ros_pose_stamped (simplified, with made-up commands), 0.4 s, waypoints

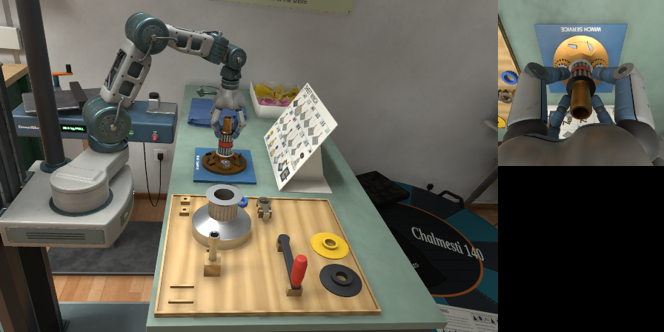R 456 354 991, 0 0 -100, 70 71 0, 60, tips 0 -39 157, 39 0 158, 0 39 157, -40 0 158. Base. Camera 374 -851 1550, 13 86 -50, 99 -9 10
pose: {position: {x: 0.4558, y: 0.3538, z: 0.9906}, orientation: {x: 0.380, y: 0.925, z: 0.001, w: 0.001}}
gripper: {position: 0.0595}
thumb: {thumb_x: 0.0000, thumb_y: -0.0393, thumb_z: 0.1574}
index: {index_x: 0.0394, index_y: 0.0000, index_z: 0.1579}
middle: {middle_x: 0.0000, middle_y: 0.0392, middle_z: 0.1573}
ring: {ring_x: -0.0396, ring_y: 0.0000, ring_z: 0.1577}
base: {forward: 0.0000, left: 0.0000, turn_left: 0.000}

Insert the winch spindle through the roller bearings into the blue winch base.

pose: {position: {x: 0.4567, y: 0.3537, z: 1.0358}, orientation: {x: 0.380, y: 0.925, z: 0.001, w: 0.001}}
gripper: {position: 0.0594}
thumb: {thumb_x: 0.0000, thumb_y: -0.0395, thumb_z: 0.1574}
index: {index_x: 0.0397, index_y: 0.0000, index_z: 0.1579}
ring: {ring_x: -0.0397, ring_y: 0.0000, ring_z: 0.1576}
base: {forward: 0.0002, left: 0.0000, turn_left: 0.000}
